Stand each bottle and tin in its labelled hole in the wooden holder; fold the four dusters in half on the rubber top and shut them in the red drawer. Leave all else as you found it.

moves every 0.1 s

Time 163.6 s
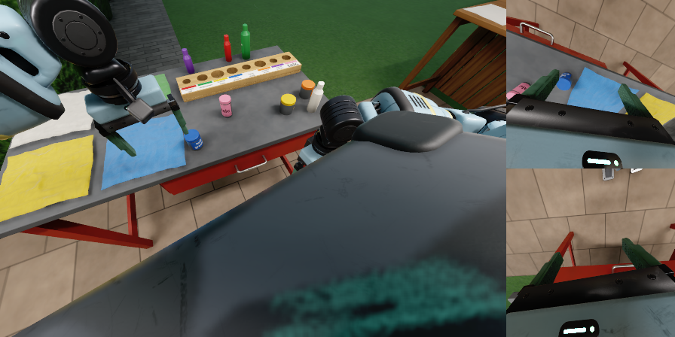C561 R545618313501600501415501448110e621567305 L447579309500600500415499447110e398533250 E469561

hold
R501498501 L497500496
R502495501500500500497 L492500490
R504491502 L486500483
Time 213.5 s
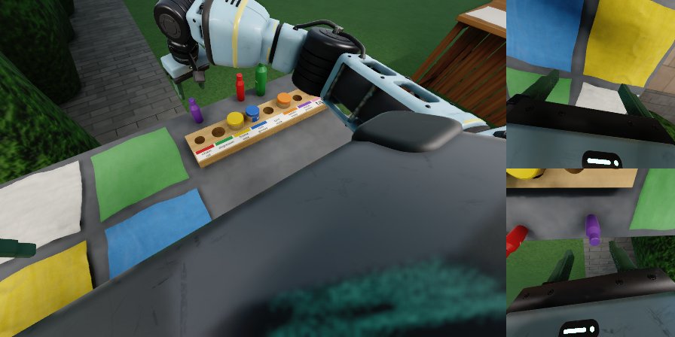C561 R449591371479596521428500430066e532547332 L396579245500600500415500448110e372538173 E469561

R488511502
R497512501
hold
hold
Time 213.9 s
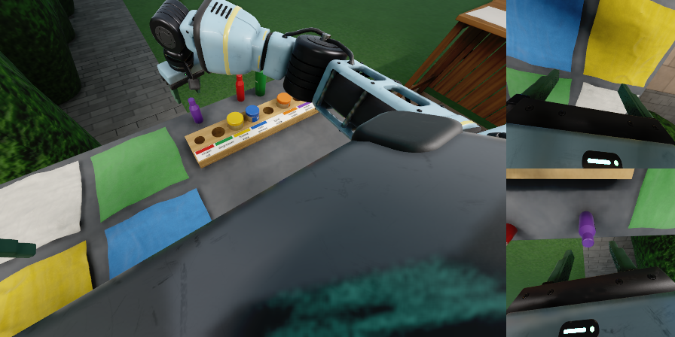C561 R446595371479595522428500430066e529549331 L396579245500600500415500448110e372538172 E469561

hold
R501504500
R501509500500500500497e503501500
R501515500
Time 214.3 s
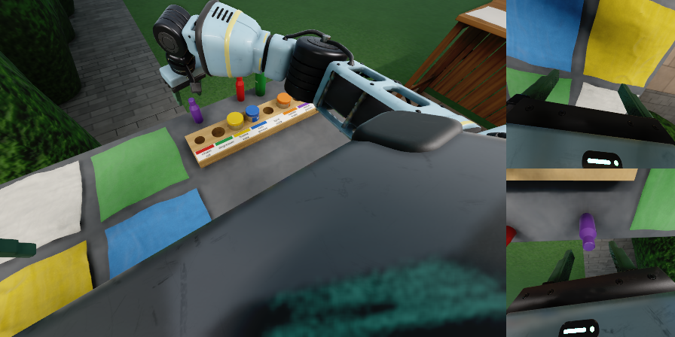C561 R446597371478595523428500430063e530550331 L396580245500600500415500448110e372538172 E469561

R501518499
R502522499
R501523499
R501521500
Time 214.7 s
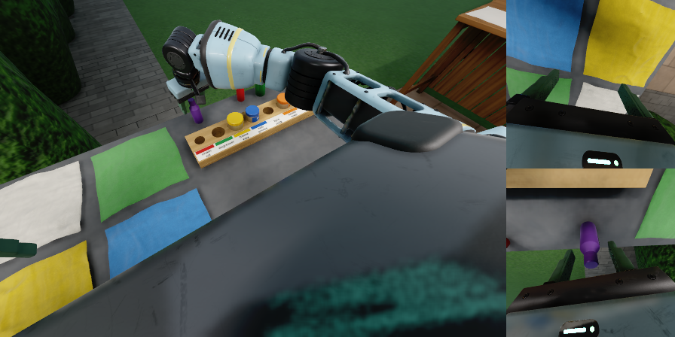C561 R447607371479595522428500430063e530554330 L396580245500600500415500448110e372538172 E469561

R500518500
R500513500
R500509499499500501500
R500504500
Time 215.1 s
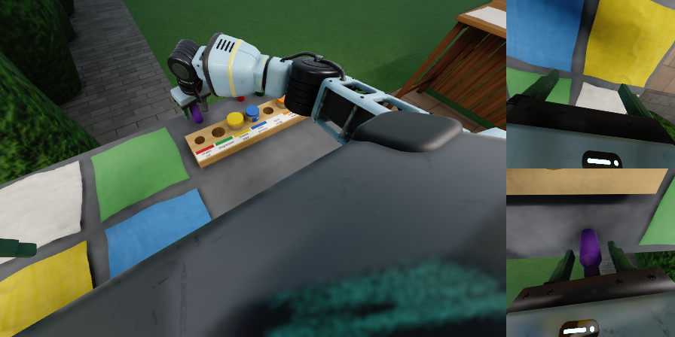C561 R447613371478595522428499430063e530558330 L396580245500600500415500448110e372538172 E469561

R500501501500500500500
hold
R500500500500500500494
hold
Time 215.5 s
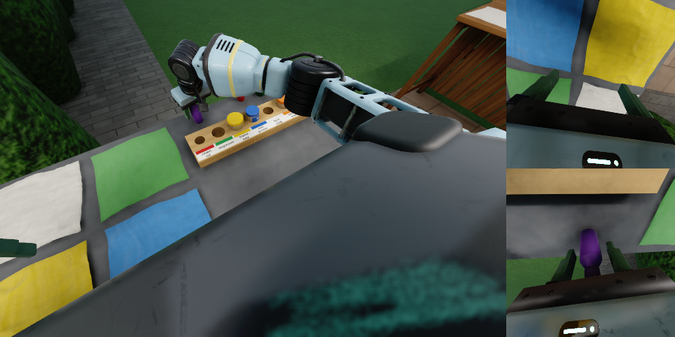C561 R447613371478595522428499430057e530558330 L396580245500600500415500448110e372538173 E469561

R500500500500500500494
hold
R500500500500500500494
hold
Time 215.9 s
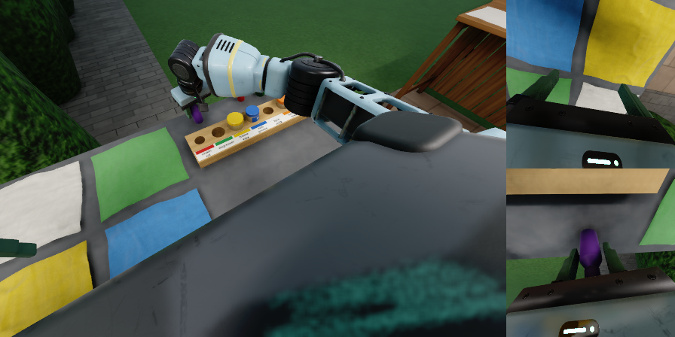C561 R447613371478595522429499430045e530558330 L396580245500600500415500448110e372538172 E469561

R500500500500500500494
hold
R500500500500500500494
hold
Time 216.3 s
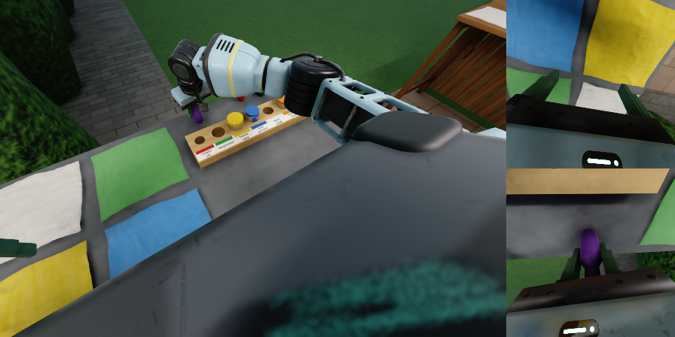C561 R447613371478595522429500430035e530558330 L396580245500600500415500448110e372538172 E469561

R500500500500500500494
hold
R500500500500500500494
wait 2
R500492500
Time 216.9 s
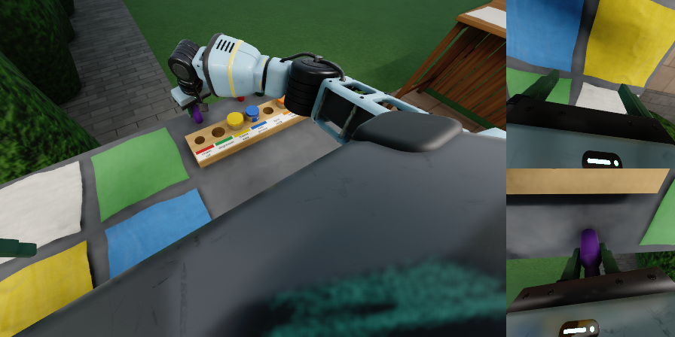C561 R447612371478595522429500430034e530558330 L396580245500600500415500448110e372538172 E469561

R500482500
R500470500
R501464500e502480505
R507459502500501500500e507476507
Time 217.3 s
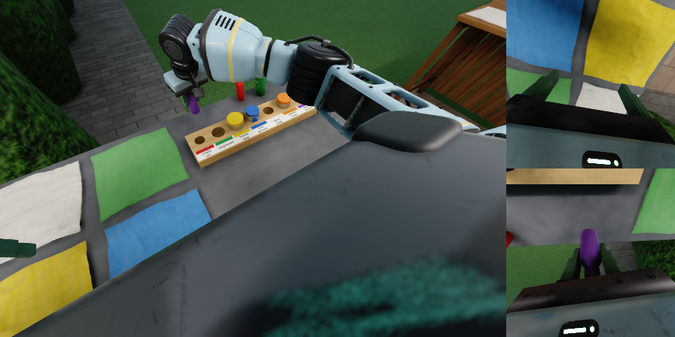C561 R447598371478595522428500430034e531552331 L396579245500600500415500448110e372538172 E469561

R516460504500503499500
R529470507500505499500
R540483509500507500500
R546493510500508500500
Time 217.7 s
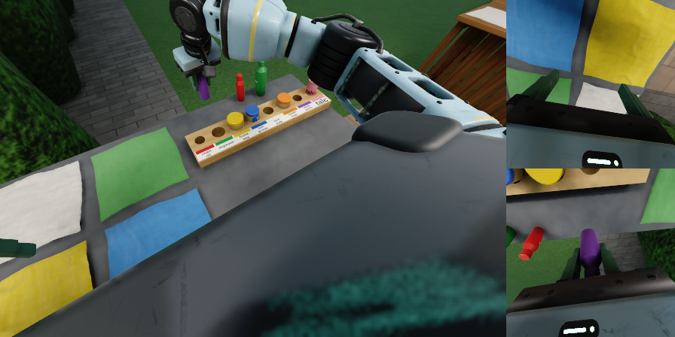C561 R461587375480595524422500437034e542546335 L396579245500600500415500448110e372538172 E469561

R548498511499508500500
R547499511499508500500
R547499511500508500500e540499502
R548500511500508499500e540498500
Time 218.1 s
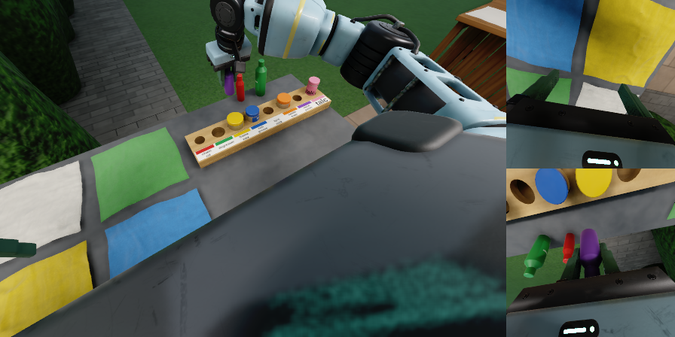C561 R482587380483595527415500447034e560547337 L396580245500600500415500448110e372538172 E469561

R548500511500508500500e539499498
R548499511499508500500e537500496
R548498511500508500500e535498495
R547499510500508499500
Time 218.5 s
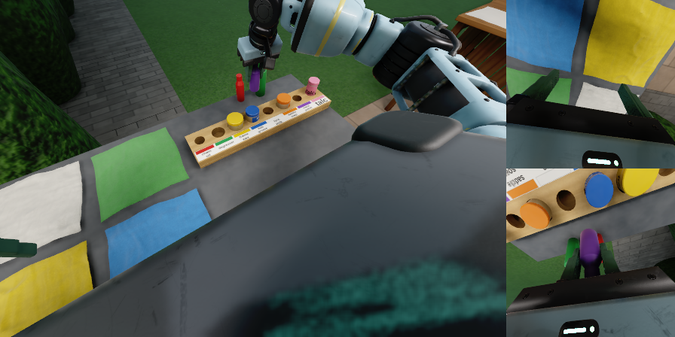C561 R504587384487595528409500458034e577546336 L396580245500600500415500448110e372538172 E469561

R547499511500508500500
R547499511500508500500
R548499511500509500500
R547499511500509500500
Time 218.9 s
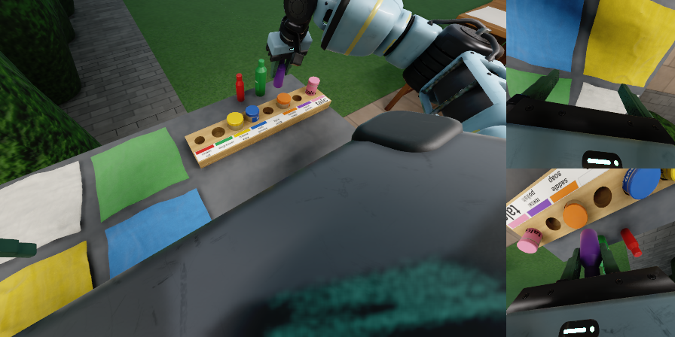C561 R522586389490595530405500468034e592546332 L396580245500600500415500448110e372538172 E469561

R547500511500508500500
R544507510500507499500e523497489
R539516509500507499500e522499488
R524524506
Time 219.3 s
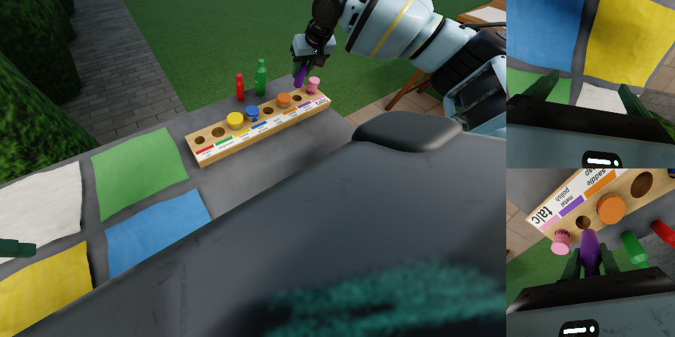C561 R541589393494595530402500479034e603546326 L396580245500600500415500448110e372538172 E469561

R509528502500501500500
R501524500
R500517500
R500509499
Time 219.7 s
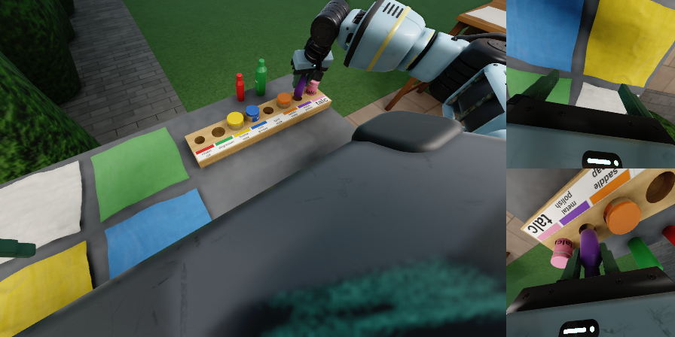C561 R544599394494595531402500480034e604548325 L396579245500600500415500448110e372538172 E469561

hold
R499500500
hold
hold
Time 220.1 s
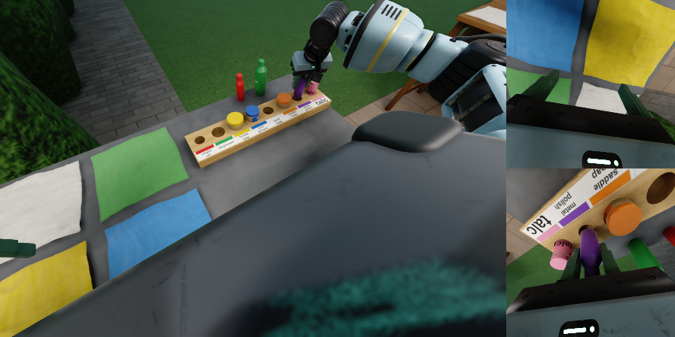C561 R544600394494595531402500480034e604549325 L396579245500600500415500448110e372538172 E469561

R501501501
R501502502
R500503502
R500503501
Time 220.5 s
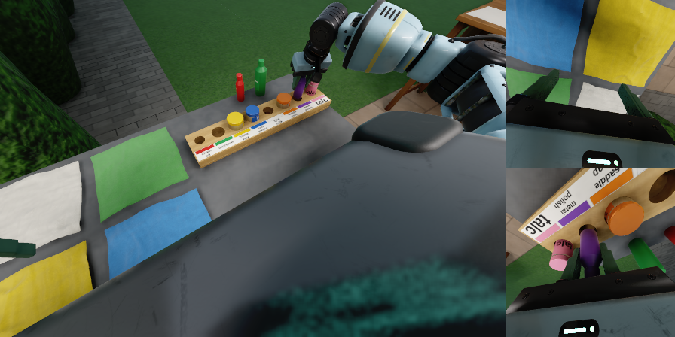C561 R544601394494595531402500480034e604549325 L396579245500600500415500448110e372538172 E469561

R500504500
R500505499
R500505499
R500505500
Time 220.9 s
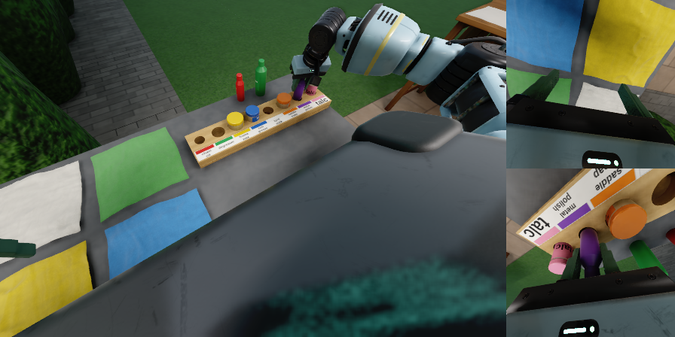C561 R544604394494595531402500480034e604550325 L396579245500600500415500448110e372538172 E469561

R500506500
R500506500
R500505500
R500505500
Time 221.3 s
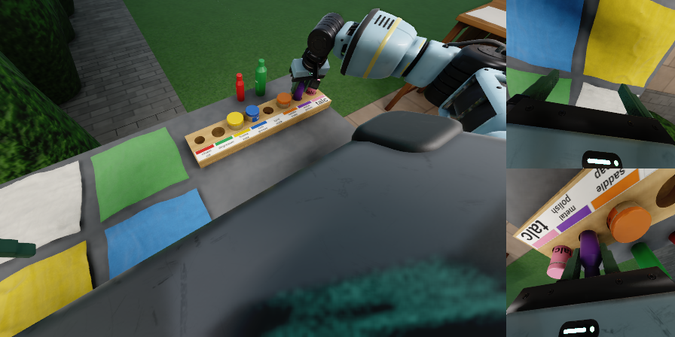C561 R544606394494595531402500480034e604551325 L396579245500600500415500448110e372538172 E469561

R500505500
R500505500
R500506500
R500506499
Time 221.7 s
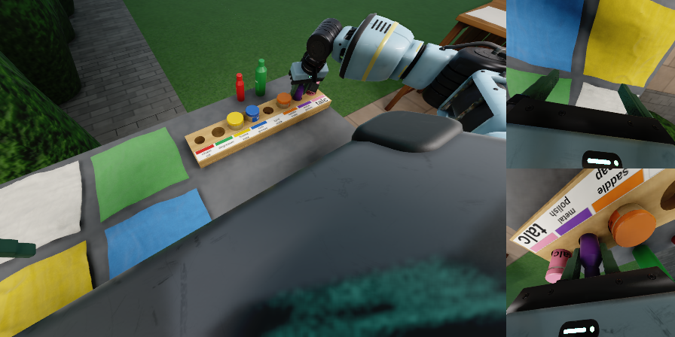C561 R544609394494595531402500480034e604551325 L396579245500600500415500448110e372538172 E469561

R500505499
R500505500
R500506500
R500500500
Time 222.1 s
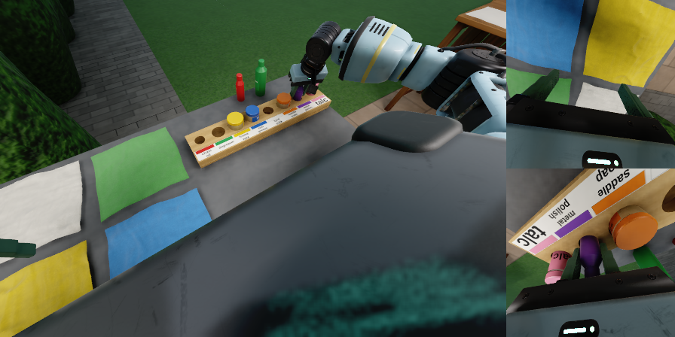C561 R544610395494595531402501480034e604552325 L396579245500600500415500448110e372538173 E469561

hold
hold
hold
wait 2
R500500500500500500512
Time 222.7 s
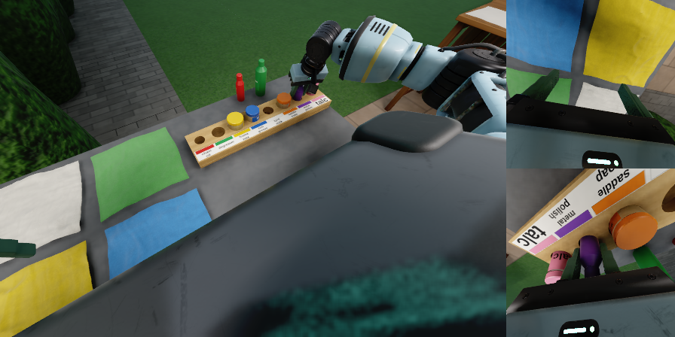C561 R544610394494595531402500480034e604552325 L396579245500600500415500448110e372538172 E469561

hold
hold
hold
R500498500
R500491500
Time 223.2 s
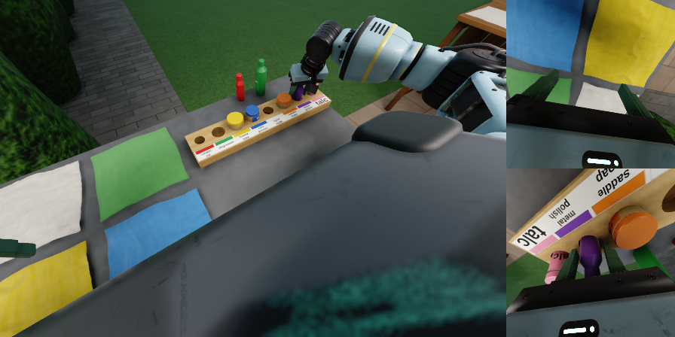C561 R544609394494595531402500480046e604552325 L396579245500600500415500448110e372538172 E469561

R500482501
R500472501
R499465500
R494460499500499500500
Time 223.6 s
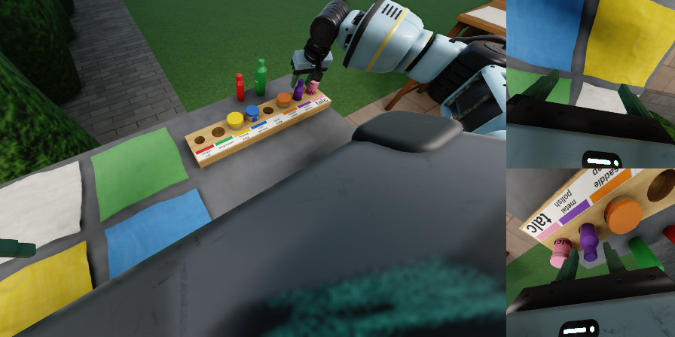C561 R544598394494595531402500480046e604549325 L396579245500600500415500448110e372538172 E469561

R486461498499497500503
R471472495499494500500
R459485493500491500500e478494512
R454493493500489500500e473497513
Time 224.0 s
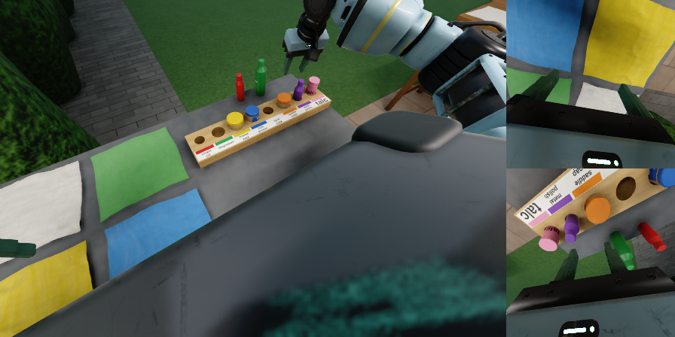C561 R532586392491595529404500472049e597546329 L396579245500600500415500448110e372538172 E469561

R453493493500489500500e470500513
R452495495500490500500e468499512
R453495499500491500503e465499511
R453496507500493501500
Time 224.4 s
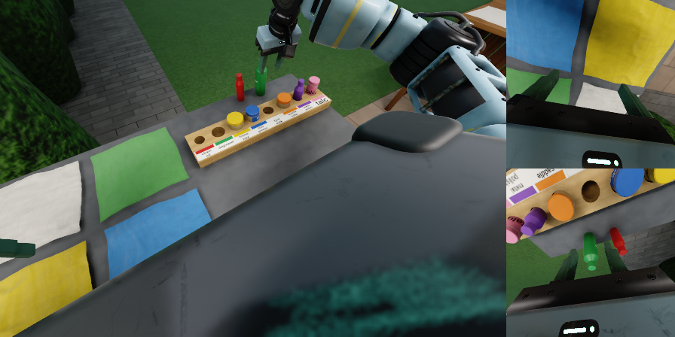C561 R511583390487595527410500457052e583545335 L396579245500600500415500448110e372538172 E469561

R455500514500496500500
R459502521501498500500
R462503525
R470506524
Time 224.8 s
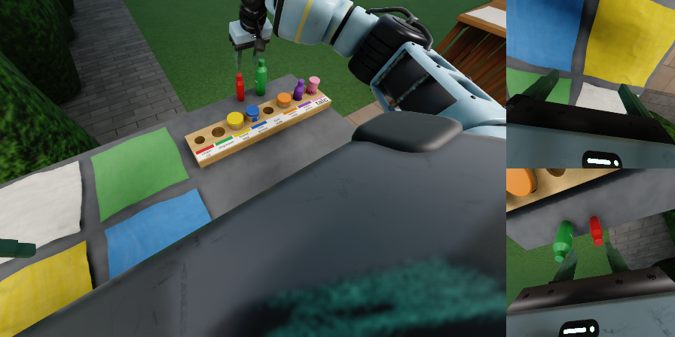C561 R493583398485595527412500453052e561545337 L396579245500600500415500448110e372538172 E469561

R477509519
R488512510
R497513504
R501509501
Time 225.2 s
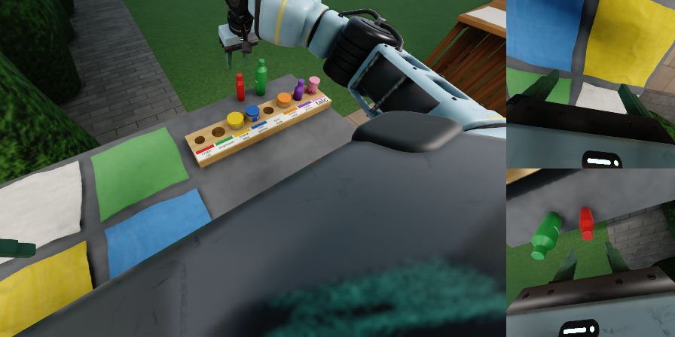C561 R486587403485595527412500453052e551546337 L396579245500600500415500448110e372538172 E469561

hold
hold
hold
R502505499500500500497
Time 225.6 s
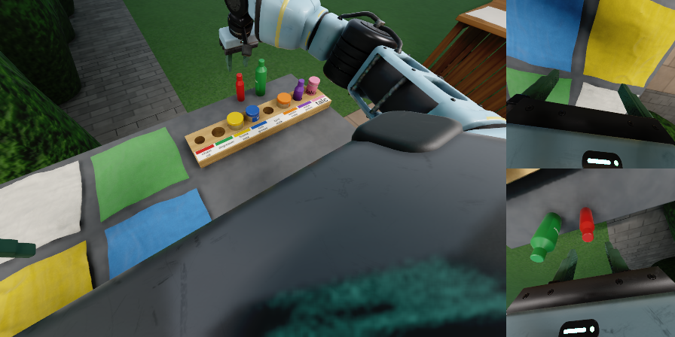C561 R486589403485595527412500453051e551546337 L396579245500600500415500448110e372538172 E469561

R503511497500499500496
R503517496
R502520496e506507500
R501517498
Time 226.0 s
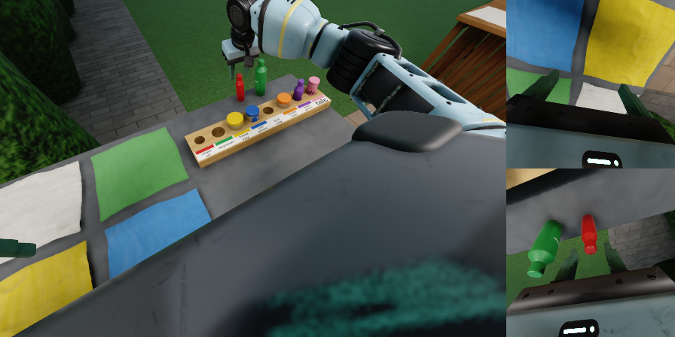C561 R487597402485595527412500452048e554549337 L396579245500600500415500448110e372538172 E469561

R500512499
R500507500
R500502500
hold
R500500500500500500493
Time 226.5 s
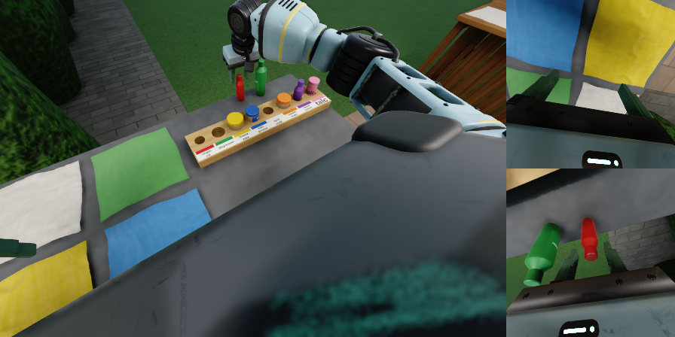C561 R487599402485595527412500452048e554551337 L396580245500600500415500448110e372538172 E469561

hold
hold
R500499500500500500493
hold
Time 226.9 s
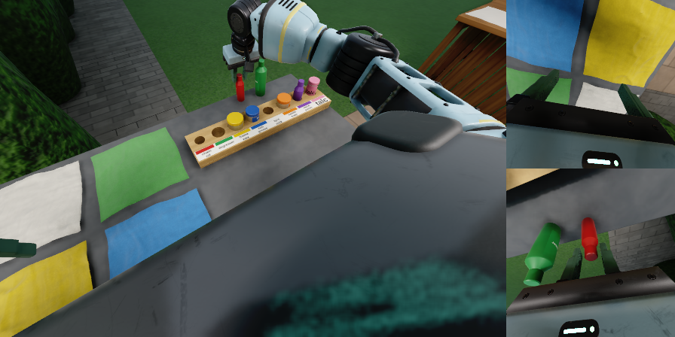C561 R487599402485595527412500452034e554551337 L396580245500600500415500448110e372538172 E469561

R500500500500500500493
hold
R500500500500500500493
hold
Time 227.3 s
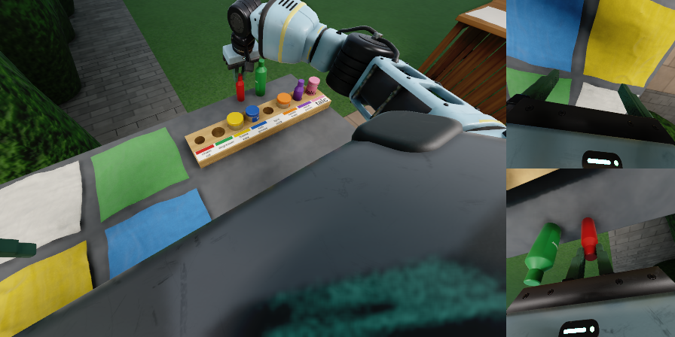C561 R487599402485595527412500453021e554551337 L396580245500600500415500448110e372538172 E469561

R500500500500500500493
hold
R500500500500500500493
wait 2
R500492500
R500484500
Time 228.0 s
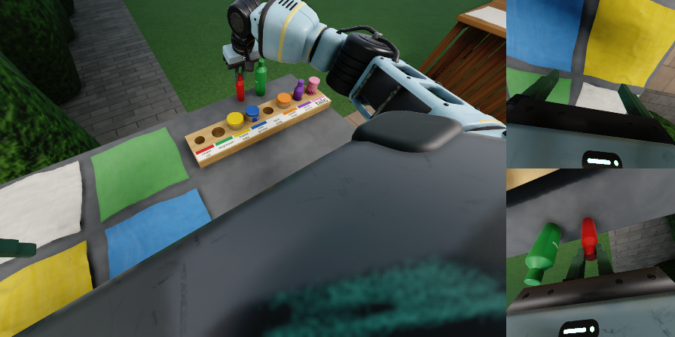C561 R487599402485595527412500453021e554550337 L396580245500600500415500448110e372538172 E469561

R500474500
R499468497
R494466488500499500500
R489472478500497500500
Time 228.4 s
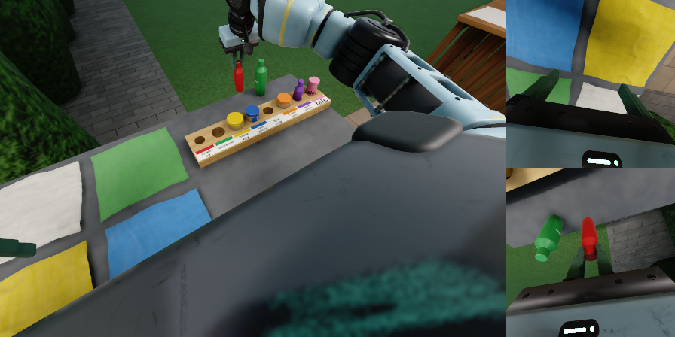C561 R486585399485595527412500452021e554545337 L396580245500600500415500448110e372538172 E469561

R484482469500495500500e505493501
R480493463500494500500e503497501
R479499461499494500500
R479500461499495500500
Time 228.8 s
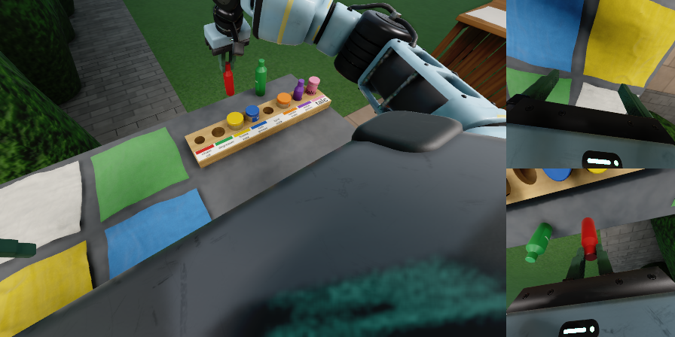C561 R478580384483595526417500445021e556544337 L396579245500600500415500448110e372538172 E469561

R480500460500495500500
R480500460500494500500
R479500460499494500500
R479500461499494500500e489499499
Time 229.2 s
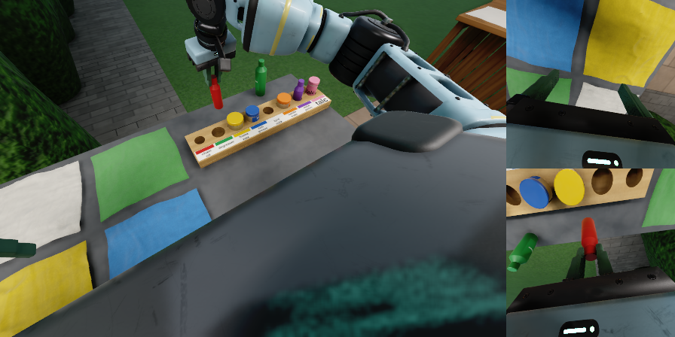C561 R469580367481595524421500438021e553546337 L396579245500600500415500448110e372538172 E469561

R479500461500494500500e488498499
R480499461500494500500
R480500460499494500500
R481501463499495500500
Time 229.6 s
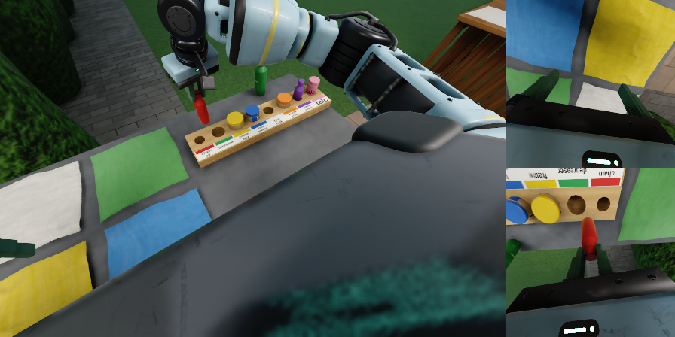C561 R461580351479595523427500432021e547545336 L396579245500600500415500448110e372538172 E469561

R485508470500496500500
R489514479500497500500
R495515490500498500500
R498513497
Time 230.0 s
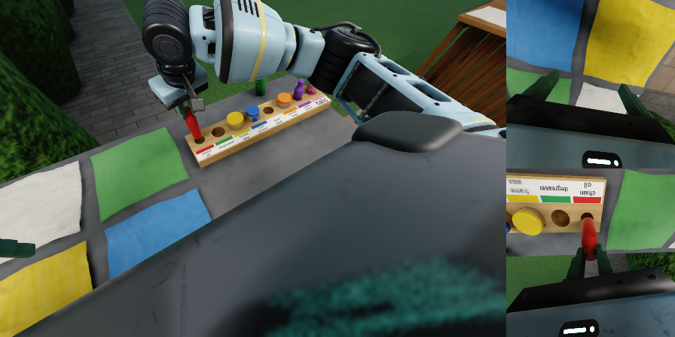C561 R455584340478595521431500428021e542548335 L396579245500600500415500448110e372538172 E469561

R500508500
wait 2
R500500500
hold
R500501501
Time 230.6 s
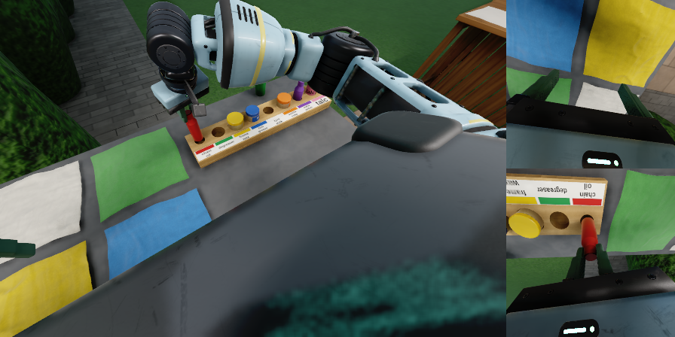C561 R455587339478595522431500428021e543550335 L396579245500600500415500448110e372538172 E469561

R501503501
R501504501
R500503500
R500504500
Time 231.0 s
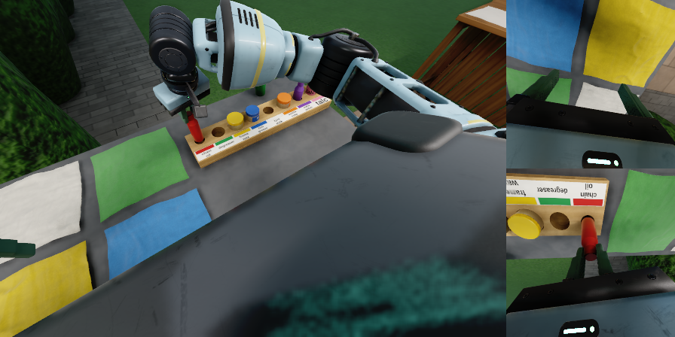C561 R455588340478595521431500428021e543550335 L396579245500600500415500448110e372538172 E469561

R500505500
R500506500
R500505500e501499500
R500505500
